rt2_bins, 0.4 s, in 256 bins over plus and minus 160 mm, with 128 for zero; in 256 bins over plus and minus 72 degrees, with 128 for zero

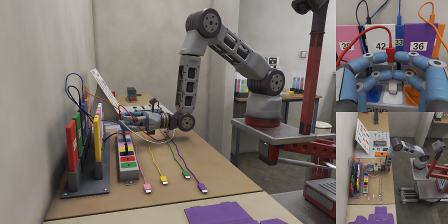R 984 115 93, 99 8 6, 8 -100 1, 10, tips 18 -14 132, 18 12 132, -18 8 130, -18 -7 130. Base. Camera 1008 977 310, -23 -95 -21, -97 23 0

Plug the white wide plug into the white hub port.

0 123 128 125 128 128 128 255 128 130 126 128 125 126 128 125 126 128 131 126 128 128 128
